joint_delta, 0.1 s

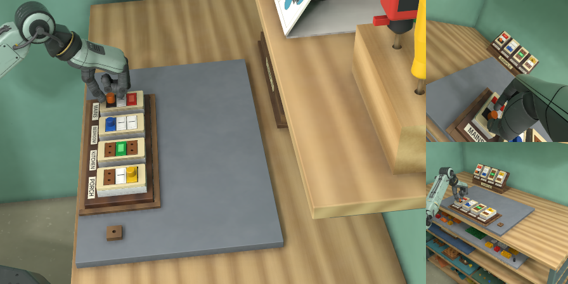R joints -15 -6 123 -9 -81 13, 511 100 85, 0 0 -100, 100 0 0, 11, tips 20 35 149, 21 77 150, 8 53 86, -14 49 76. Torso joints 687. Camera 460 -1171 1071, 16 72 -68, 96 -26 -5

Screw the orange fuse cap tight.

R500502504500495499503t500497500i500503500m499500502r500499503
